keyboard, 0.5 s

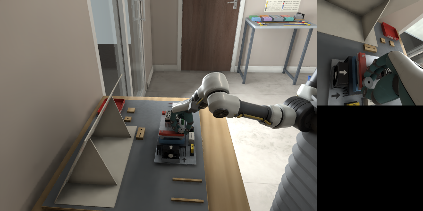R 71 513 674, 1 100 0, -81 1 58, 18, tips 15 30 125, 23 63 125, 6 63 126, -10 40 66, -22 39 60. Base. Camera 1466, -1 52 85, 100 2 0

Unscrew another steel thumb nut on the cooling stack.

> q56 x17 thumb 1 10 -3 index 0 -4 -1 middle 0 -4 -2 ring 0 0 -5 little 1 0 -4
